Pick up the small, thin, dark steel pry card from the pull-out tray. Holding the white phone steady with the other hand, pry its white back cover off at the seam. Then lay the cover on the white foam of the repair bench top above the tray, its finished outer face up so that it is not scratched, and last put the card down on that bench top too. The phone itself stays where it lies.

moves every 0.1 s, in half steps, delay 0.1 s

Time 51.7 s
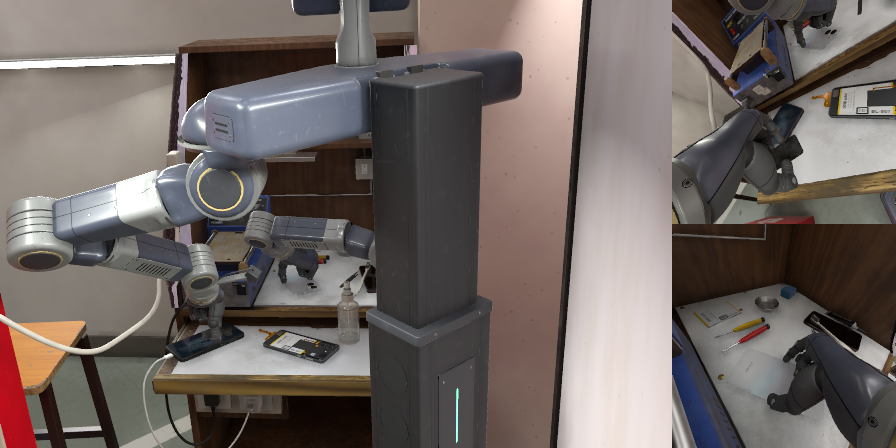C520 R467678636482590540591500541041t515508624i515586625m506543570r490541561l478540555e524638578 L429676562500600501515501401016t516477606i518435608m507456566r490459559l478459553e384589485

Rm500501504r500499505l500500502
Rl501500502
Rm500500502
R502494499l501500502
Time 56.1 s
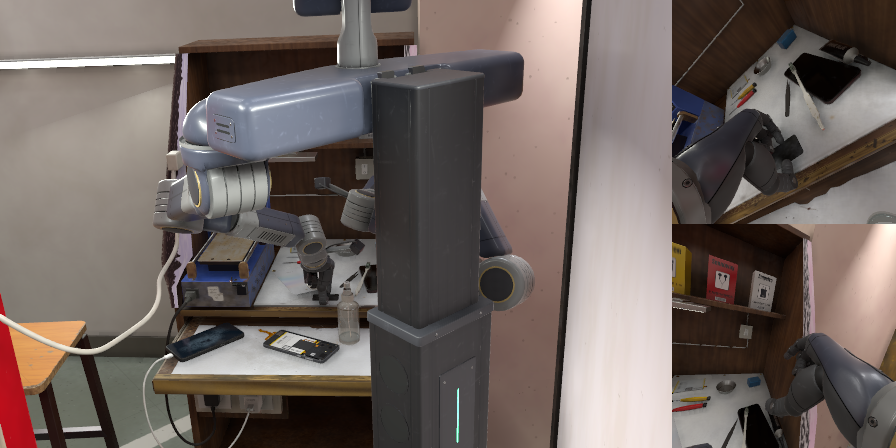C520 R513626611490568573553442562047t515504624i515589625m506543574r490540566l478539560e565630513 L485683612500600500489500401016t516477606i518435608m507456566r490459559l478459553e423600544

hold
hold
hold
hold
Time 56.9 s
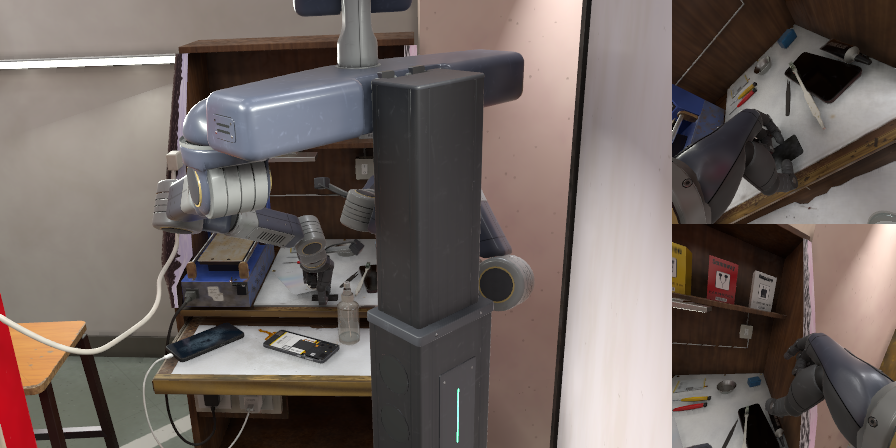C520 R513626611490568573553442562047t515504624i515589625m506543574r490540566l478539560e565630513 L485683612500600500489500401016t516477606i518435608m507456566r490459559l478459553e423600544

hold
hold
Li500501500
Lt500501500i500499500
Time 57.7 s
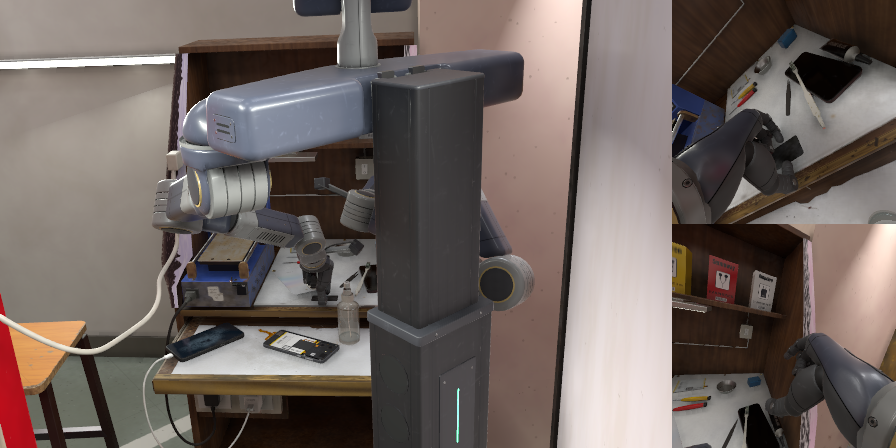C520 R513626611490568573553442562047t515504624i515589625m506543574r490540566l478539560e565630513 L485683612500600500489500401020t516480606i518433608m507456566r490459559l478459553e423600544

Lt500501500m500501505r500500503l500500503
Li499495500m500500506r500500504l501502505
L501492497m500500505r500500503l501502503
L501482497l501501503
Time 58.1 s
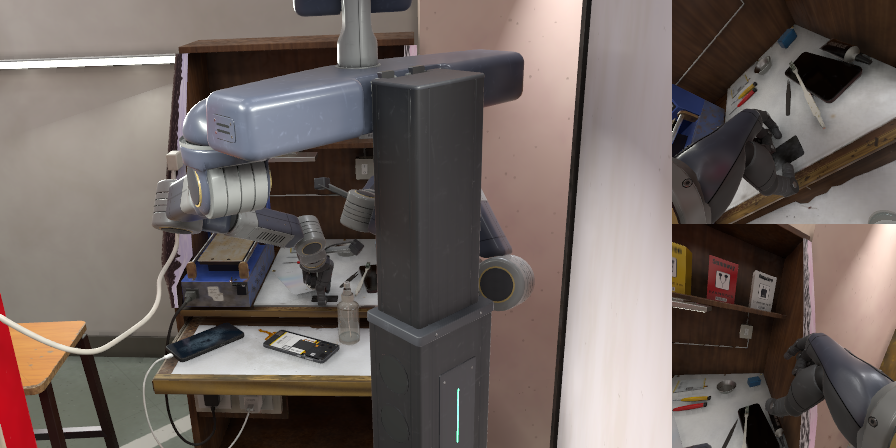C520 R513626611490568573553442562047t515504624i515589625m506543574r490540566l478539560e565630513 L485683612500600500489500401026t516482606i516425608m507456572r490459563l479461557e423600544

L499472498m500500502r500500502l500500502
L498464497r500500502e488476503
L489456490506500501500e476474496
L479446485511500502500r500501501e463476486
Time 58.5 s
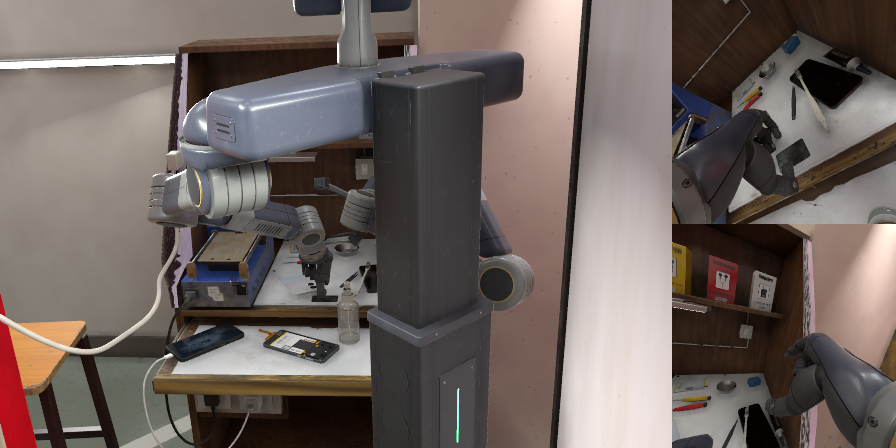C520 R513626611490568573553442562047t515504624i515589625m506543574r490540566l478539560e565630513 L484677612500600501489501401026t516482606i516425608m507456574r490459565l478461559e421597545

L465438475515502502500r500501501
L454434468519502500500
L446440459522500498500
L442448454524500497500e431500425
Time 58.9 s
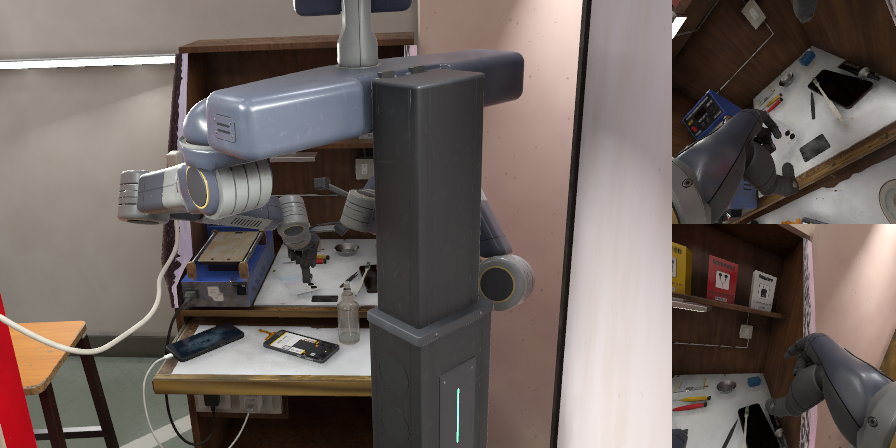C520 R513626611490568573553442562047t515504624i515589625m506543574r490540566l478539560e565630513 L476663607499599514489514402026t516482606i516425608m507456574r490460566l478461559e409593538

L450464454523498495500e442508423
L462480458518498495500
L480492472512498497500
hold
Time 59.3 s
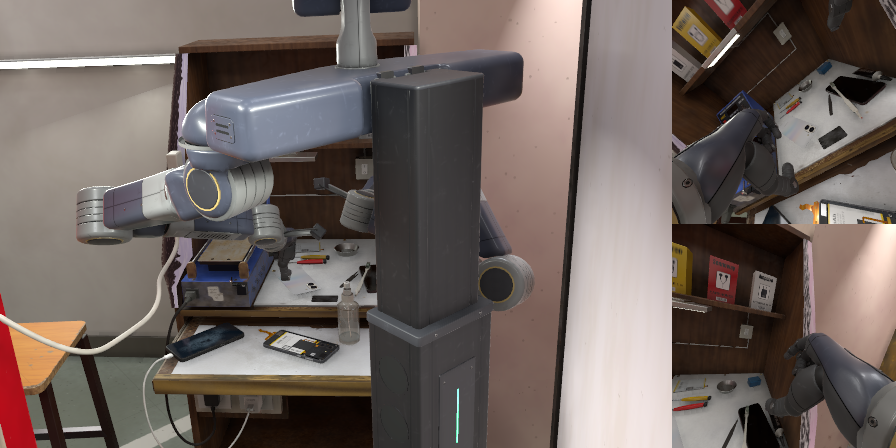C520 R513626611490568573553442562047t515504624i515589625m506543574r490540566l478539560e565630513 L466656598502596529490529405026t516482606i516425608m507456574r490460566l478461559e396595521

hold
hold
hold
hold
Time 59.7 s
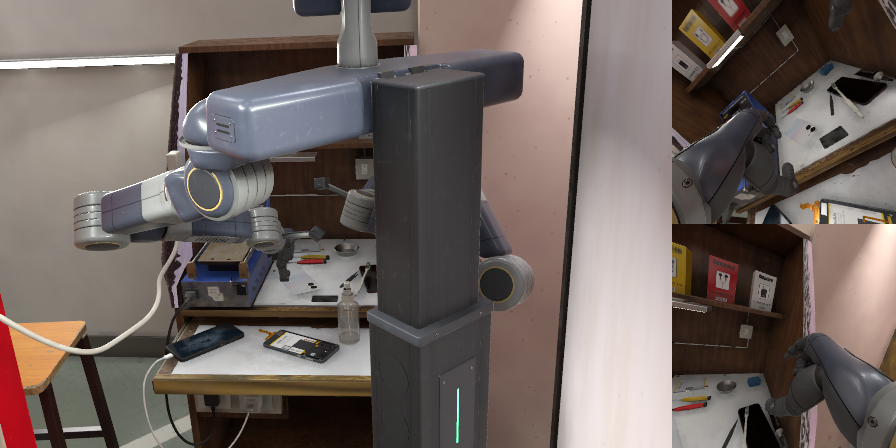C520 R513626611490568573553442562047t515504624i515589625m506543574r490540566l478539560e565630513 L466656598502595530491530405026t516482606i516425608m507456574r490460566l478461559e396596519

hold
hold
hold
hold
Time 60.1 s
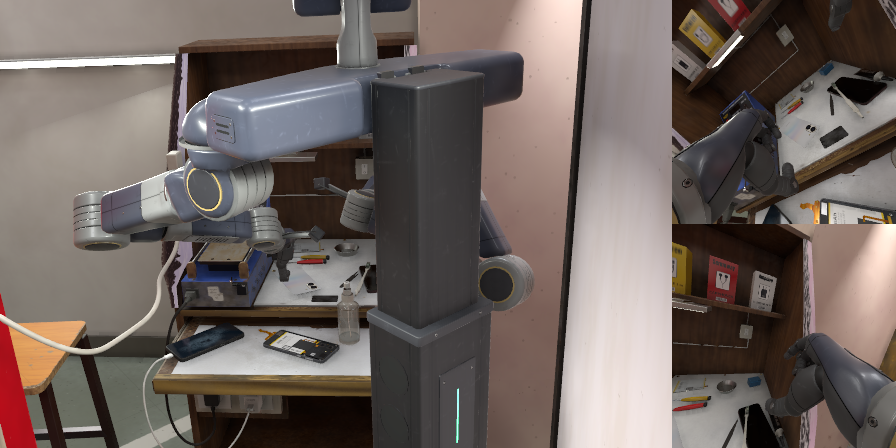C520 R513626611490568573553442562047t515504624i515589625m506543574r490540566l478539560e565630513 L466656598502595530491530405026t516482606i516425608m507456574r490460566l478461559e396596519

hold
hold
hold
hold
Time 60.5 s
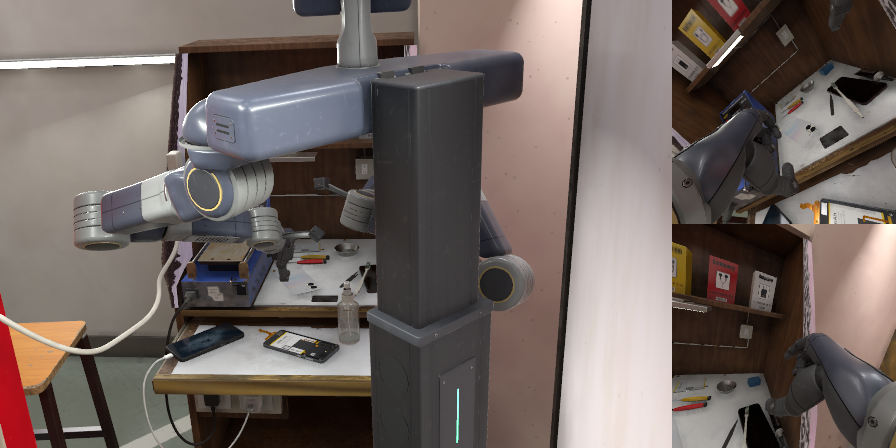C520 R513626611490568573553442562047t515504624i515589625m506543574r490540566l478539560e565630513 L466656598502595530491530405026t516482606i516425608m507456574r490460566l478461559e396596519

hold
hold
hold
hold
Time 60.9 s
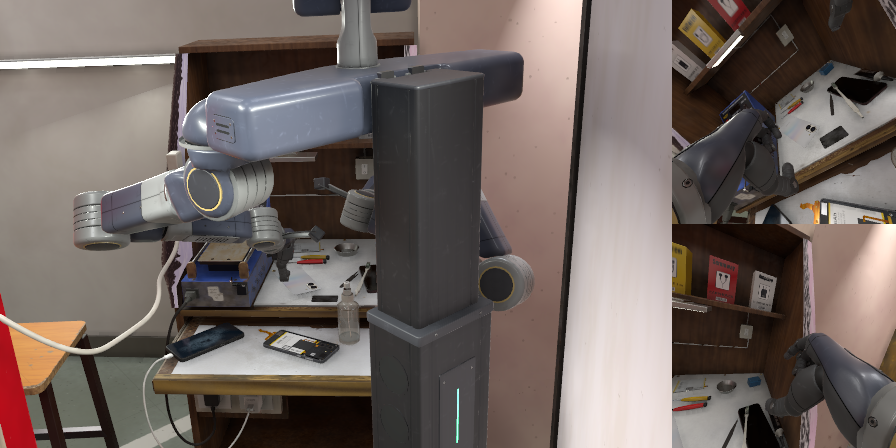C520 R513626611490568573553442562047t515504624i515589625m506543574r490540566l478539560e565630513 L466656598502595530491530405026t516482606i516425608m507456574r490460566l478461559e396596519

done
